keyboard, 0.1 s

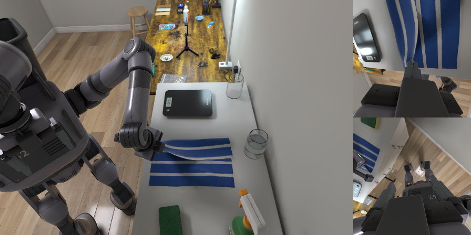R -345 439 279, 0 100 0, -75 0 -67, 94. L -104 639 419, 18 90 39, -37 43 -82, 3. Camera 1666, -5 75 66, 100 6 0

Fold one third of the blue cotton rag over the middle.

L> a6 f13 w9 i1 e3 l1 z3
